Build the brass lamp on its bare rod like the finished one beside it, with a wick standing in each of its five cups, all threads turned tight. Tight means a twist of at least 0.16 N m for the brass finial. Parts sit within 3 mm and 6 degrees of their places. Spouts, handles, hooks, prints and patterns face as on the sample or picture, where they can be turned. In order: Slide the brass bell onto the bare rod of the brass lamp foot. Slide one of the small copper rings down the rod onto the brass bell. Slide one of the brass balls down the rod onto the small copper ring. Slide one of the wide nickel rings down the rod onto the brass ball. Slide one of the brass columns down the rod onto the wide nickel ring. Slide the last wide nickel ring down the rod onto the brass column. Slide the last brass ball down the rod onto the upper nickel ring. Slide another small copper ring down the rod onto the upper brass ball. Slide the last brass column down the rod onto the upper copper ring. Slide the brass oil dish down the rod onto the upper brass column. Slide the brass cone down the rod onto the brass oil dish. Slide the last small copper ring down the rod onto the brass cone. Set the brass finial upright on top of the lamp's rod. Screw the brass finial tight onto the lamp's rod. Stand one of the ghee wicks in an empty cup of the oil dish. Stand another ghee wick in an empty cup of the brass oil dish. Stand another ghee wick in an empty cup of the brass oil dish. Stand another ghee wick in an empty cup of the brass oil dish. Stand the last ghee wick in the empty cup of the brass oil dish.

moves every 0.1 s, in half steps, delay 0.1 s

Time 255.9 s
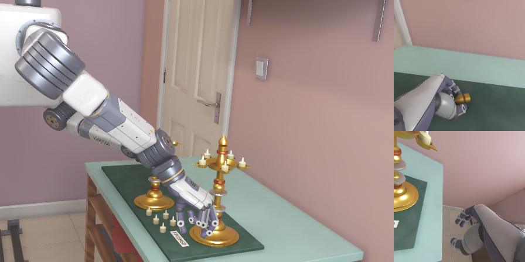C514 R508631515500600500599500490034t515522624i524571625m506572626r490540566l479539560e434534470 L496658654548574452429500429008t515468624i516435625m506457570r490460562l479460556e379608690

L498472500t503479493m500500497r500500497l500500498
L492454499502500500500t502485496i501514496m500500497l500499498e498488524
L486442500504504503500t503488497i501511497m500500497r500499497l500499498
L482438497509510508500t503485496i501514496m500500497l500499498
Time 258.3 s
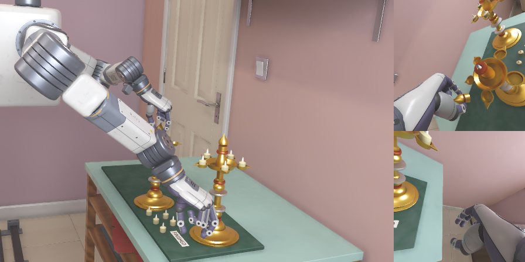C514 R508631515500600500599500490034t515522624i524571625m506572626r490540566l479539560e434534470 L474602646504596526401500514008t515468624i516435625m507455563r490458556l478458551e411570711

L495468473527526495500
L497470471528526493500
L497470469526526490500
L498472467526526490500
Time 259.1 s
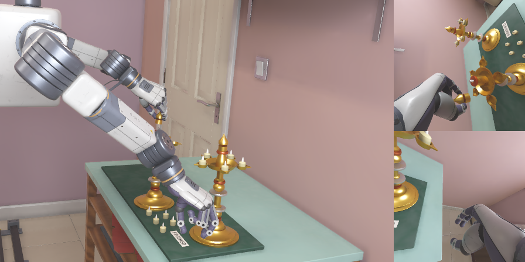C514 R508631515500600500599500490034t515522624i524571625m506572626r490540566l479539560e434534470 L475588632534575556415500553008t515468624i516435625m507455563r490458556l478458551e429557700

L509480451512514492500e531478461
L504494456505508495500e525488462
L498508467
L495510483500500500500
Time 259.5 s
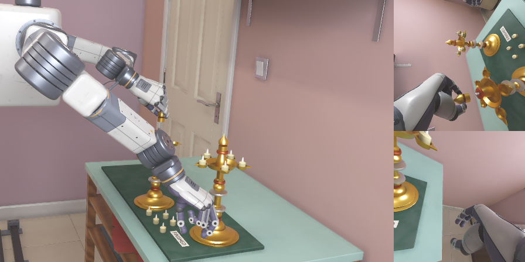C514 R508631515500600500599500490034t515522624i524571625m506572626r490540566l479539560e434534470 L477586622541571557419500558008t515468624i516435625m507455563r490458556l478458551e434555692

L497504493
hold
L500502500t503479493r500499499
hold
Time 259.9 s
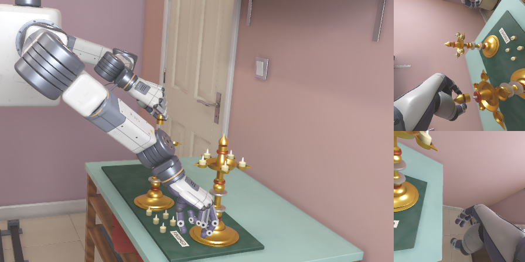C514 R508631515500600500599500490034t515522624i524571625m506572626r490540566l479539560e434534470 L476587622541571557419500558008t515468624i516435625m507455563r490458556l478458551e434556691

hold
L498504502501500496500
L495508503501500494500
L493512503501500494500
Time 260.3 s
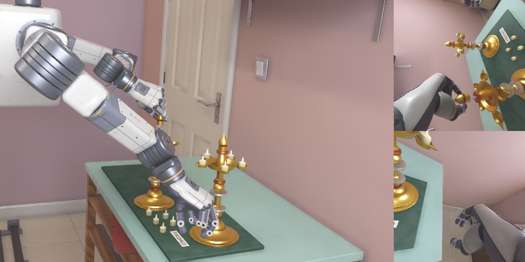C514 R508631515500600500599500490034t515522624i524571625m506572626r490540566l479539560e434534470 L476588622542570558419501558008t516468624i516435625m507455563r490457556l478458551e434556691

L495516503501500494500
L498518502
L500514500
L500510500
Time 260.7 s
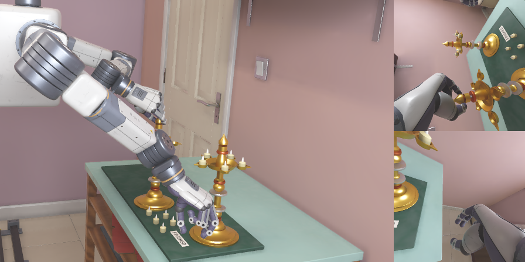C514 R508631515500600500599500490034t515522624i524571625m506572626r490540566l479539560e434534470 L475591622544568558419503558008t516468624i516435625m507455563r490457556l478458551e433558692

L500506500t502484495i501515495
Lt501495499i500505499
Lt500501500i500499500
Lt501503500i501497500
Lt501505500i501495500
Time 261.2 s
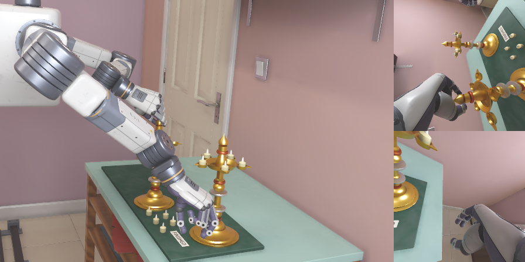C514 R508631515500600500599500490034t515522624i524571625m506572626r490540566l479539560e434534470 L475592622544568558419503558011t515470624i515433625m507455563r490457556l478458551e433559692

Lt500511500i500492500m500501505r500502504l501502502
Lt500509500i500494500m500501506r500501503l500501503
Lt500505500i499499500m500500506r500502507l501502506
Lt500501500m500500506r500501504l500501504
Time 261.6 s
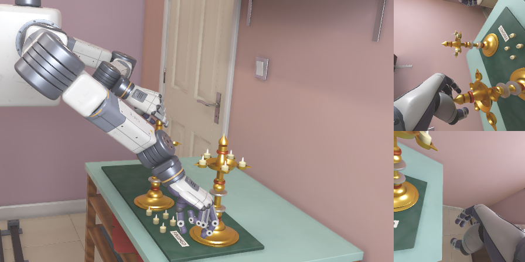C514 R508631515500600500599500490034t515522624i524571625m506572626r490540566l479539560e434534470 L475592622544568558419503558024t515479624i516426625m507456567r490459559l478459553e433559692

Lm500500505
Lm500501504r500500502l500500502
Lr500500502
Lm500500501r500500502
L498498500r500500502l500500502
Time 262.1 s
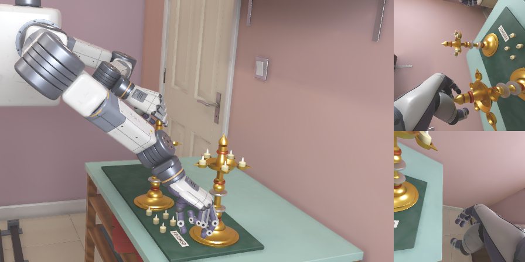C514 R508631515500600500599500490034t515522624i524571625m506572626r490540566l479539560e434534470 L475592622544568558419503558023t515480624i515427625m507457573r490460564l478460558e433559692

L496490497r500500502
L493480493
L490464486
L487452481l501500500
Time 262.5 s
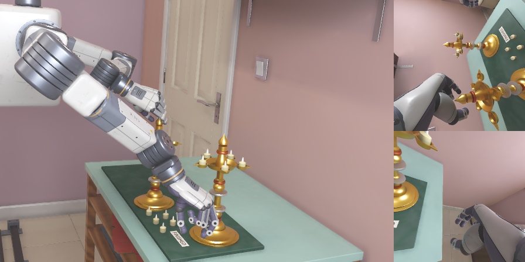C514 R508631515500600500599500490034t515522624i524571625m506572626r490540566l479539560e434534470 L474589621544568558419503558023t515480624i515427625m507456574r490460566l478461560e434558691

L489458484
L492472488
L497486495
hold
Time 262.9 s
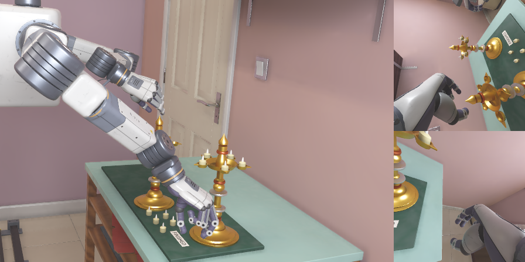C514 R508631515500600500599500490034t515522624i524571625m506572626r490540566l479539560e434534470 L472581618544568558419503558023t515480624i515427625m507456574r490460566l479460560e436555687

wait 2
Lt500501500i500498500m500500501
Lt500508501i501490502m499499511
Lt499519502i502479502m498487534
Lt500527499i507473499m499459547
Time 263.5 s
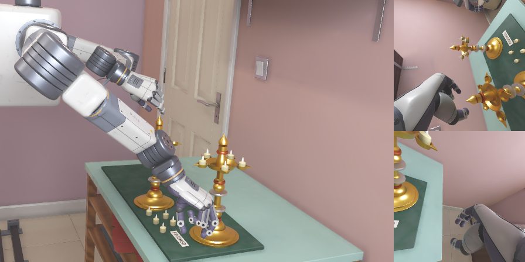C514 R508631515500600500599500490034t515522624i524571625m506572626r490540566l479539560e434534470 L472581618544568558419503558030t515484625i516421627m506457580r490460566l479460560e436555687

Lt500525497i504479497m498440538
Li506487497m502454518
Lm502473503
Lm502490500
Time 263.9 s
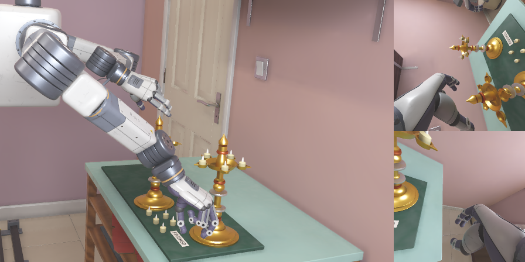C514 R508631515500600500599500490034t515522624i524571625m506572626r490540566l479539560e434534470 L472581618544568558419503558095t515510624i521397625m505403626r490460566l479460560e436555687

hold
L500500500498498500500t500489501i500516501m500511499
L502500502496494501500m500512499
L504500503493488505500t500485501i500513501m500511500e501502492
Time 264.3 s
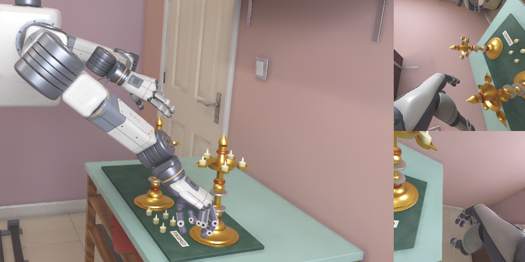C514 R508631515500600500599500490034t515522624i524571625m506572626r490540566l479539560e434534470 L472581618544569558418504558096t515510624i524398625m506396626r490460566l479460560e436555687

L506500503490480508500t500488500i500511500m500512500
L508500501486476510500t500487500i500512500m500512500
L508500503482472509500t500487500m500512500e504502487
L508498503480470509500t500488500i500511500m500512500e510478492
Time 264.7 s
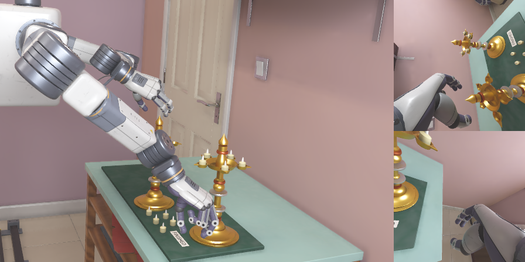C514 R508631515500600500599500490034t515522624i524571625m506572626r490540566l479539560e434534470 L473581619533575558411503546063t515493624i523417626m506414625r490460566l479460560e437557684

L505496505480468509500t500490500i500505500m500512500e513462494
L505498505481468507500t500493500i500505500m500505500e511462496
L507498505481470507500t500498500i500503500m500504500e508462499
L508498503479470504500t500501500i500501500m500500501e506464501
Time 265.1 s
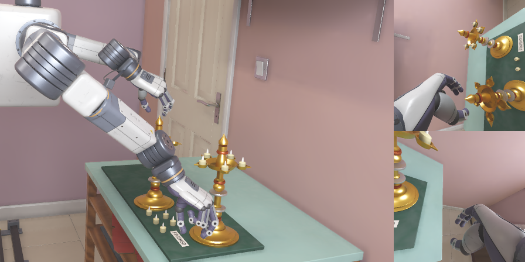C514 R508631515500600500599500490034t515522624i524571625m506572626r490540566l479539560e434534470 L474581620513585550402503521038t515479624i523427626m506427625r490460566l479460560e439549683

L505500505479468504500t500495499i500504499m500504499r500500499l500500499e505462507
L505500505477468502500t500499500i500501500m500501500r499500500l500501500e503464505
L505498507478470500500t500493499i500504499m500504499r500500499l500500499e500466510
L505498507478470500500t500501500i500499500m500499500r500500501l500500501e498466510
